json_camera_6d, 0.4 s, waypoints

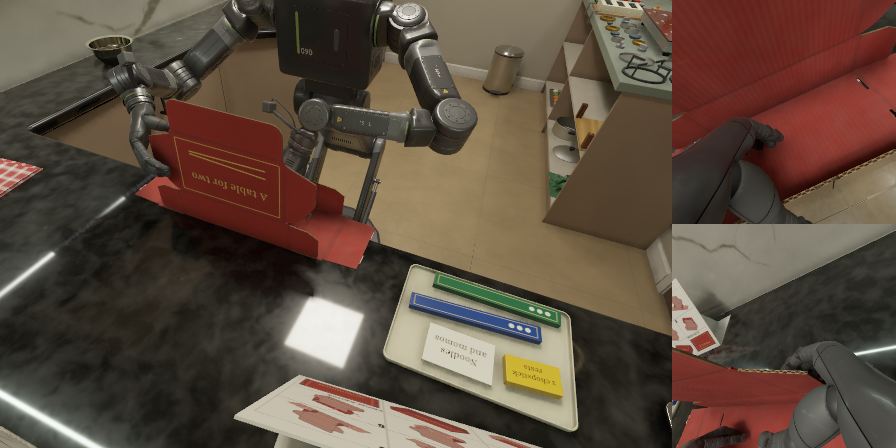R -352 -153 801, 84 53 11, -45 79 -43, 69, tips 15 5 124, 21 89 125, 4 89 125, -12 87 122, -27 90 109. L -153 -77 905, -28 48 83, 37 -74 56, 96, tips 16 8 123, 21 -106 124, 5 -106 126, -14 -112 120, -28 -104 102. Base. Camera 621, 4 -71 -71
{"right": {"position": [-0.352, -0.153, 0.801], "rotation": [0.316, -0.307, -0.898, -0.446, 0.788, -0.426], "gripper": 0.069, "thumb": [0.015, 0.005, 0.124], "index": [0.021, 0.089, 0.125], "middle": [0.004, 0.089, 0.125], "ring": [-0.012, 0.087, 0.122], "little": [-0.027, 0.090, 0.109]}, "left": {"position": [-0.153, -0.077, 0.905], "rotation": [-0.885, -0.465, -0.025, 0.375, -0.743, 0.555], "gripper": 0.096, "thumb": [0.016, 0.008, 0.123], "index": [0.021, -0.106, 0.124], "middle": [0.005, -0.106, 0.126], "ring": [-0.014, -0.112, 0.120], "little": [-0.028, -0.104, 0.102]}, "base": [0.000, 0.000, 0.000]}

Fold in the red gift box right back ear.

{"right": {"position": [-0.369, -0.114, 0.769], "rotation": [0.090, -0.156, -0.984, -0.465, 0.867, -0.181], "gripper": 0.070, "thumb": [0.015, 0.005, 0.124], "index": [0.021, 0.089, 0.125], "middle": [0.004, 0.089, 0.125], "ring": [-0.013, 0.087, 0.122], "little": [-0.028, 0.092, 0.108]}, "left": {"position": [-0.151, -0.072, 0.919], "rotation": [-0.891, -0.453, -0.032, 0.377, -0.777, 0.504], "gripper": 0.096, "thumb": [0.015, 0.007, 0.123], "index": [0.021, -0.106, 0.124], "middle": [0.002, -0.103, 0.127], "ring": [-0.011, -0.099, 0.123], "little": [-0.028, -0.104, 0.102]}, "base": [0.000, 0.000, 0.000]}
